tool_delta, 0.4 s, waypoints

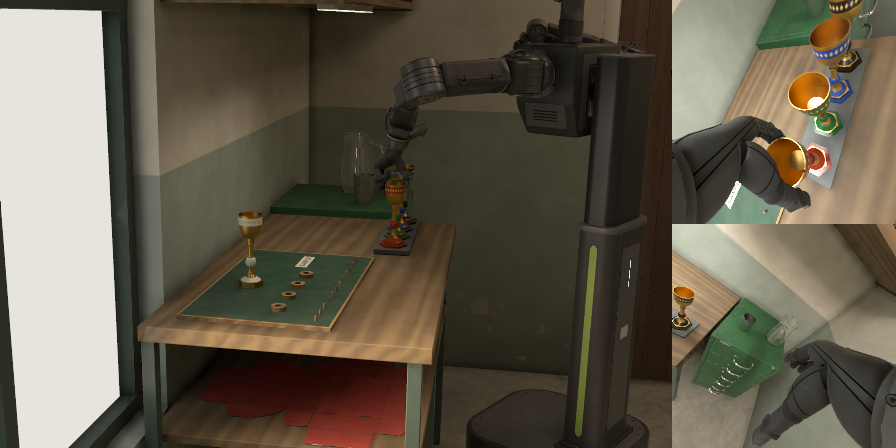R 548 209 2859, 0 100 0, -90 0 44, 81, tips 13 -10 103, 18 89 104, 3 90 105, -11 90 102, -24 88 86. L 171 453 2342, 27 94 -23, 71 -35 -61, 65, tips 13 0 104, 20 -78 105, 5 -78 106, -8 -34 55, -18 -33 50. Base. Camera 1394, 0 23 97, 100 -1 0

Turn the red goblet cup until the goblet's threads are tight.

R499500500500500500500t500500500 L502499500501538399486t500493500i500508500m500507500r500500499l500500499 B500500500
